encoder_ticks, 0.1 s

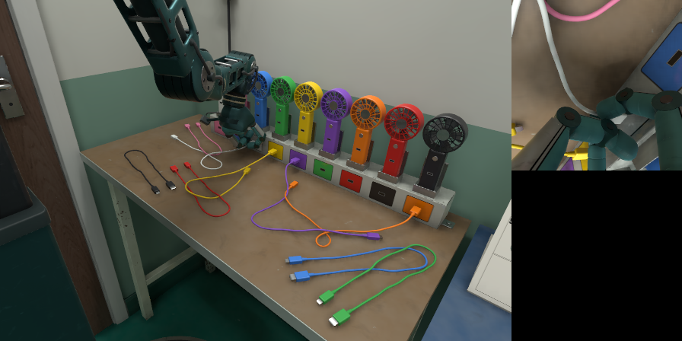R joints -23 23 66 6 -106 25, 495 165 17, 38 -2 -93, 93 0 38, 15, tips 0 29 105, 8 5 131, -8 5 131. Torso joints 761. Base. Camera -111 -419 439, 64 58 -50, 68 -73 1
1782,2311,2805,2122,839,2332,15,0,29,105,8,5,131,-8,5,131,761,0,0,2048

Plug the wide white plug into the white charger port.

1782,2311,2805,2122,837,2332,0,0,29,106,5,3,129,-5,3,129,761,0,0,2048
